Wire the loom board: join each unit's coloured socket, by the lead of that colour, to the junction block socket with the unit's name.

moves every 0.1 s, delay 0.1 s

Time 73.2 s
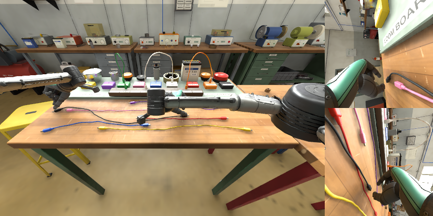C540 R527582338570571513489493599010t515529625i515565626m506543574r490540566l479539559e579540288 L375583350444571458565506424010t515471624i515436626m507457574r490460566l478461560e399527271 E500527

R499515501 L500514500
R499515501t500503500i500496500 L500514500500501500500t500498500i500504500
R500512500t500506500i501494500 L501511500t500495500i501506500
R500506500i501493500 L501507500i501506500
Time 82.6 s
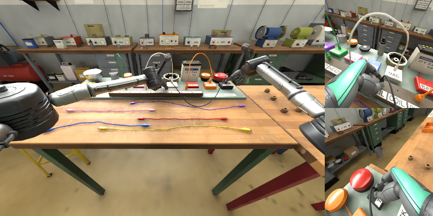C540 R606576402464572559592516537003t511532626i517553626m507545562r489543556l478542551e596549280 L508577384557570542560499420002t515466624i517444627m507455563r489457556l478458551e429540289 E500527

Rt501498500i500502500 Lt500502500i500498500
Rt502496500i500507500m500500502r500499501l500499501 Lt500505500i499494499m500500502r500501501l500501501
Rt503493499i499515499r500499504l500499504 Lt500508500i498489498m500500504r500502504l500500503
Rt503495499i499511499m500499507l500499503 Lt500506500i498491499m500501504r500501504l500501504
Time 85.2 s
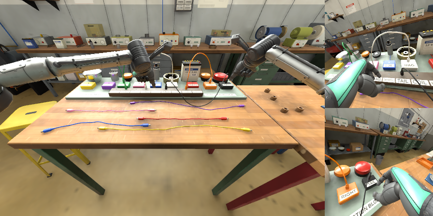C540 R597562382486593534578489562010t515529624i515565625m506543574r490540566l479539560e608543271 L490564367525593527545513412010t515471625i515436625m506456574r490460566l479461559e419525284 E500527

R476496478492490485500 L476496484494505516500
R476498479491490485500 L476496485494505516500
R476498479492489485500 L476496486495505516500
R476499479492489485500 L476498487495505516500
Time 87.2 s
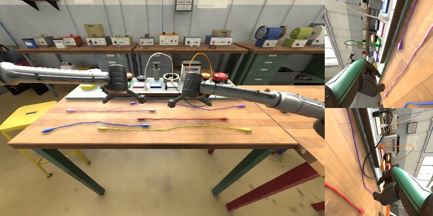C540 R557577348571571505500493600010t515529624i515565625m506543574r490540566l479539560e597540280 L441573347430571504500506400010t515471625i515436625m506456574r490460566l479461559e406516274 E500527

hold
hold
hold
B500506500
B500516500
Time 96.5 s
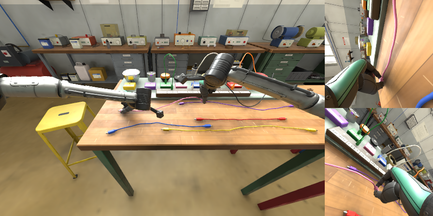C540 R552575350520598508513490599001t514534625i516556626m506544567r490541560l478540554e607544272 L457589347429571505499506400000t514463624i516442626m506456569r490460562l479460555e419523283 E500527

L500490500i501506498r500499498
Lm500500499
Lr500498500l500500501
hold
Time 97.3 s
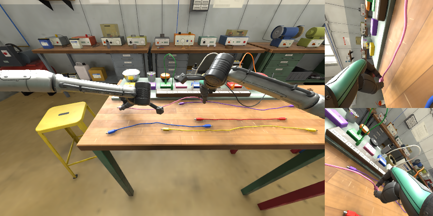C540 R552575350519598508514489598001t514534625i516556626m506544567r490541560l478540554e607544272 L457584347430572505499506400000t513464625i516442626m506456566r490458559l478460554e418520282 E500527

R496485502506512510500 L498480504501499486500
R493482503507514511500 L498476507500499484500
R491482505508514511500 L498475510500499484500
R488484509508514511500 L500475515501499484500
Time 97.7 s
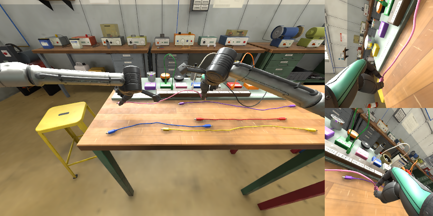C540 R550570351510599513529484594001t514534625i516556626m506544567r490541560l478540554e606544272 L457578348442582505501507400000t513464625i516442626m507456567r490458560l478460554e411519278 E500527

R488486512508514512500 L502477518501499484500
R487489515507514512500e486499511 L504480520501500484500e497498497
R488492517507514511500e485499511 L506483522501500485500e500498499
R489495518508514511500 L508486523501499485500
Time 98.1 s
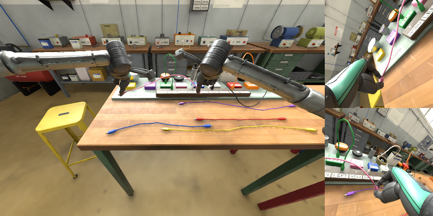C540 R544563356496597525553481583001t514534625i516556626m506544567r490541560l478540554e602544276 L458568355465594505504507400000t513464625i516442626m507456567r490458560l478460554e408519276 E500527

R490497519508514511500 L510489523500499484500
R491499520508514512500 L513493522500499484500t502492498i501507498
R491500521508514512500 L515495521501500484500t502493498i501506498
R492502522508514511500 L518497520502500484500i501507498
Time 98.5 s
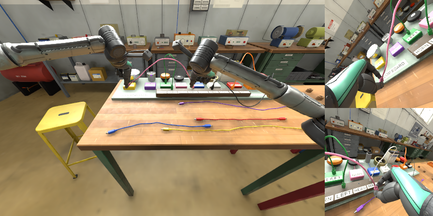C540 R540562365487592537571483568001t514534625i516556626m506544567r490541560l478540554e595546280 L463563365486599504507505400000t513464625i516442626m507456567r490458560l478460554e410520278 E500527

R493502522508514511500 L519499519501499484500
R494503521508514511500 L521501517501499484500
R495504521508514511500 L522502515501499485500
R496504522508514512500e482503507 L523503513501499485500t501493498e509507505
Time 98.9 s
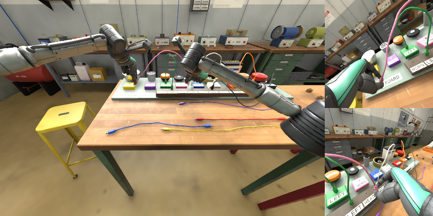C540 R537562373481585549584488553001t514534625i516556626m506544567r490541560l478540554e587549284 L471563372506600505508504400000t514464625i516442626m507456567r490458560l478460554e413524281 E500527

R496504522508514512500e481502506 L523503512501499484500
R497504522508513511500e480502506 L524504511501499484500
R497506522507512509500t502508498i501493498 L524506509501499484500
R498505522504508506500t502507498 L524507508501500484500
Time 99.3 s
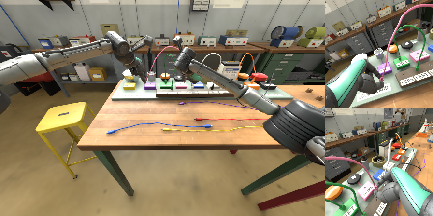C540 R535564384479575563594499533001t514534625i516556626m506544567r490541560l478540554e579550287 L482564378530595506511503401000t514464625i516442626m507456567r490458560l478460554e417528283 E500527

R498505522502504503500t502508498i501492497r500501500 L524507507501500484500
R498504522t502509498i501491497m500500499r500501499l501500499 L524507506501499484500
R499504520t502510497i501490496m500501498r500501498l500501498 L523506504501499484500
R499503518t502511497i502489496m500500497 L519506503501499484500
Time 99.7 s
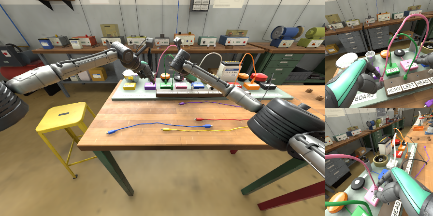C540 R534567394480571568597504525001t514534625i516556626m506544567r490541560l478540554e570550289 L493567381551586507512501401000t514464625i516442626m507456567r490458560l478460554e420534285 E500527

R500504515t502512497i502488496m500500497r500501498l500501498 L515506502501499485500
R499507510m500500498r500501498 L511509501500499488500
R500509506t502510497i501490497m500501498 L508511501500500491500
R500511503t502507498i501492498m500501500 L504512500500500495500
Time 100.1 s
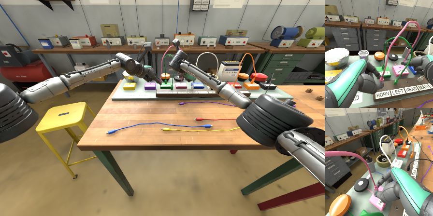C540 R534569400480571567597504525000t514535625i516556626m506544564r490542557l478542552e563548290 L501569382567574508513499401000t514464625i516442626m507456567r490458560l478460554e420540285 E500527

R500510501i501493498m500500502r500500501l501499501 L501510500
Rm500499503r500499502l501499502 L500506500
Rm500499503r500499503
Rl500500502
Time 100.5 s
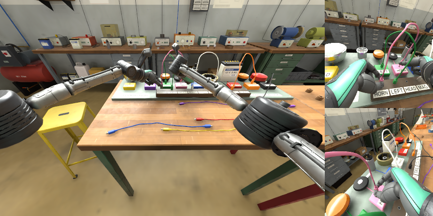C540 R534573401480571568597503525001t514534625i516557626m506545565r490542557l479541552e562550290 L502573383571570508513498401000t514464625i516442626m507456567r490458560l478460554e420543285 E500527

hold
hold
R500501499 L500499499501500501500
R500502499500500499500 L500500499
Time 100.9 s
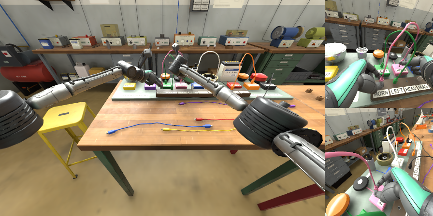C540 R534572401480571568597503525001t514534625i516557626m506544567r490542560l478541554e562550290 L502574383570571508513498401000t514464625i516442626m507456567r490458560l478460554e420543285 E500527

R500502499500500497500 L499501499502500501500
R500503500501500496500 L499503499502500502500e498496500
R500504500 L499504499
R500505499500500499500 L500504500
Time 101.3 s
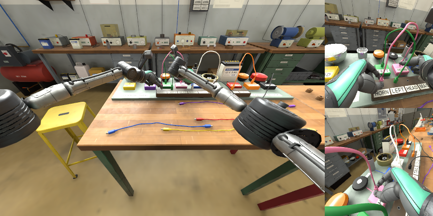C540 R534574401483571568597499525001t514534625i516557626m506544567r490542560l478541554e562550290 L502574382569572510513501401000t514464625i516442626m507456567r490458560l478460554e419542285 E500527

R500503499 L500503500
R500503500 L500503500
Rt501508498i501492497m500500501 L500502500
Rt501509498i501491497m501500500
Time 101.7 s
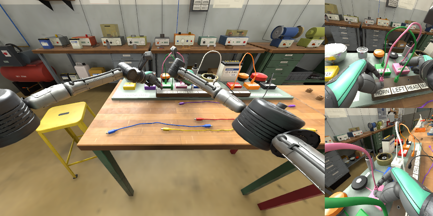C540 R534575401483571568597499525001t515534625i516556626m506544567r490542560l478541554e562551290 L501575382569572510513501401000t514464625i516442626m507456567r490458560l478460554e419542285 E500527

Rt501510497i502490496m500500499r500500499l501500499 Lt500493498i501508498
Rt501511497i502489497m500500497r500501498l501500498 Lt500492497i501509497m500500499r500500499
Rt501512496i502488496r500501497l500501498 Lt500491497i501510497m500500498r500500498l500499499
Ri502487496m500501497l500501498 Lt501489497i502511497m500500497r500499497l500499498
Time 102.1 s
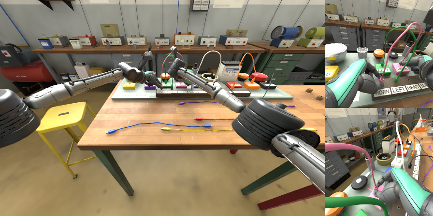C540 R534575401483571568597499525000t515535625i516556626m507544565r490542558l479541553e562551290 L501575382569572510513501401000t514464625i516442626m507456567r490458560l478460554e419542285 E500527

Lt501488496i502511496
Rr500501499l500500499 Lm500499498r500499498l500499498
Lm500499498
Lr499499499
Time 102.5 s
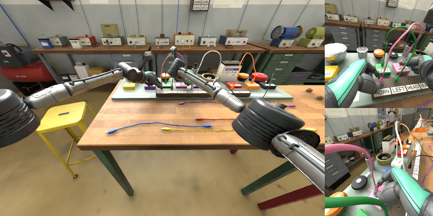C540 R534575401483571568597499525001t515535625i517556626m507545563r490543557l478542552e562551290 L501575382569572510513501401000t513464625i516443626m507455564r490457557l478459552e419542285 E500527

Rt502514496i502486495 Lt502487496i502513496
R500504501t502521493i503479491m500500501r500499500 L500504501t502479492i503520492m500501501
R500507501t503527489i504473487 L501507502t503473489i504526488
R500510502t503527489m500499500 L501509502m500501500
R499512502m500500499r500501500 L501511502500500501500t504473489m500499499
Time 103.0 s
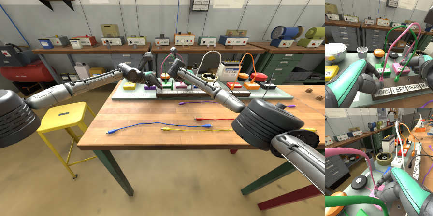C540 R534575401483571568597499525000t515535625i517556626m507545563r490543556l478542551e562551290 L501576383569572510513502401000t513463624i516443626m507455563r489457556l478458552e420543286 E500527

R499513503e498500500 L501513503
R500515503 L501514504
R500513504499500500500 L501512503
R500511503
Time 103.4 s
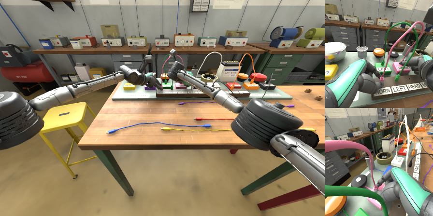C539 R534577402483571569597499525000t515536624i517556626m507545563r490543556l478542551e561551291 L502578384569572511513502401000t514463624i518443626m507455563r489457556l478458552e420544287 E500527

L501510503
hold
hold
hold
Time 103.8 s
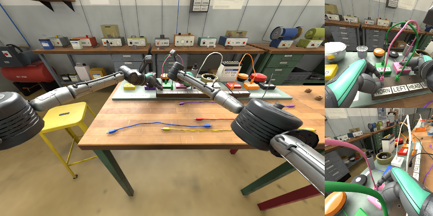C539 R534577402483571569597498525000t515536624i517556626m507545563r490543556l478542551e561551291 L502578384569572511513502401000t515463624i518443626m507455563r489457556l478458552e420544287 E500527

R500505502 L500505501
R500500500 L500500500t502480492i502520491
R500500500t502519493i503481492m500499502r500499501l501500501 L500500500t500494498i500507498
R500500500t501504498i500498497m500499506r500499503l501497503 Lt500501500i500499500
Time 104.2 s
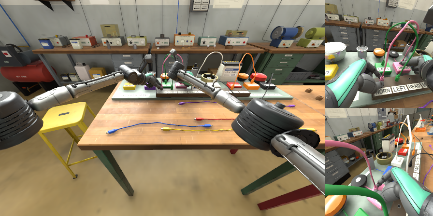C540 R534577401483571568597499525000t515536624i517556626m507545563r490543556l478542551e562551290 L502577383568572510513502401000t514462624i518442626m507455563r489457556l478458552e420543286 E500527

Rt500493500i496509499m500499510r500498505l501498507 L500500500t500501500
Rt499491500i490512499m500499509r500498508 L500500500t500502500i500499500
Rt500490500i494511499r500498507 Lt500502500i500499500
Rt500495500i498505500r499499507l500500502 Lt500506500i499495499m500501502r500501501l500501501
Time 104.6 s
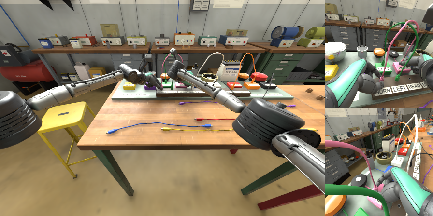C540 R534577401483572568597499525004t515533624i518560625m507544570r490542560l479539556e562551290 L502577382568572510513502401002t514464624i518440626m507455563r489457556l478458552e420543285 E500527

Rt500499500i499501500 Lt501508500i499493499m500501505r500501502
Rl500500501 Li498494499m500500506r500501503l501501503
Ri500499500r500500501 Lm500500506r500502507l501502506
Lt500501500i499500500m500500506
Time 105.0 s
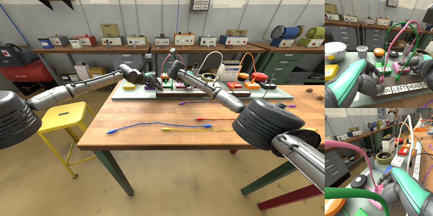C540 R534577401483571568597499525014t515527624i515567625m507543574r490540568l478539559e562551290 L501577382568572510513502401012t515472624i516434625m507456567r490458558l478459553e419543285 E500527

Lm500500502r500500504l500500503
Ri500499500r500500499 Lm499500502r500500502l500500502
Lm499500502r500500502l501500501
R500499499r500500498 L499499500m500501503
R501495496 L497495499m500500502l501500501
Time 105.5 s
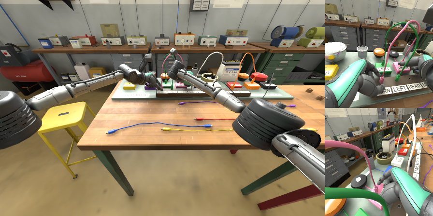C540 R534577401483571568597499525013t515527624i515567625m507543574r490540568l478539559e562551290 L501577382568572510513502401013t515473624i516434625m506456572r490459564l478460558e419543285 E500527

R502490493r501500498 L493490498m500500501
R503484489500499499500 L490484497
R502481486499498498500t500502500i500498500r500500499 L487479497500500502500t500498500i499502500
R499483484496496494500t501505499i501496499 L486477497499499506500t500495499i500504499
